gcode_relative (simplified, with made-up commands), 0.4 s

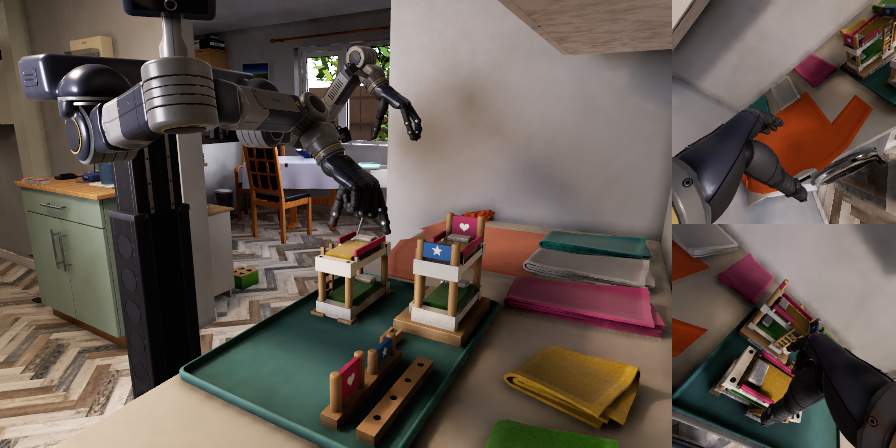R 476 48 162, 1 -3 -100, 100 1 1, 72, tips 15 -12 123, 16 106 124, 6 44 78, -10 40 66, -21 39 60. L 350 454 311, 0 0 -100, -100 0 0, 96, tips 15 12 123, 21 -106 124, 4 -106 125, -13 -107 122, -28 -104 102. Base. Camera 888 -669 374, -53 81 -25, 84 54 -1

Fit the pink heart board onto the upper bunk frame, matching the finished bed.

T1 G91 G1 X3.9 Y-7.4 Z-0.6 A0.0 B0.0 C0.0 S54.7
T1 M100 (thumb) -0.1 14.1 3.0
T1 M100 (index) -0.3 -14.8 3.3
T1 M100 (middle) -0.1 1.2 -3.9
T1 M100 (ring) 0.1 0.1 -1.0
T1 M100 (little) -0.3 0.0 -1.1
